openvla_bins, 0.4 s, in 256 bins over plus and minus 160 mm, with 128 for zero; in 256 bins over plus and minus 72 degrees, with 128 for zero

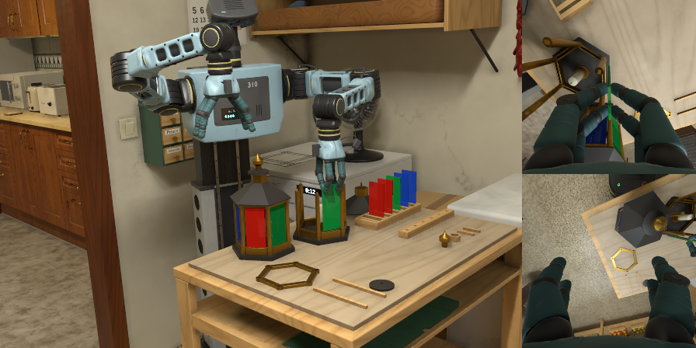R -90 -111 1496, 5 97 24, 91 -15 39, 112, tips 19 -66 131, 19 66 131, -19 66 131, -19 -66 131. L 191 35 1665, 5 97 24, 30 21 -93, 0, tips 19 7 131, 19 -7 131, -19 -6 131, -19 9 130. Base. Camera 616, -6 -97 -24

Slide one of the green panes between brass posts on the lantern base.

128 128 128 128 128 128 255 128 128 128 128 128 128 128 128 128 128 128 128 128 128 130 128 129 128 0 128 128 128 128 128 128 128 128 128 128 128 128 128 128 128
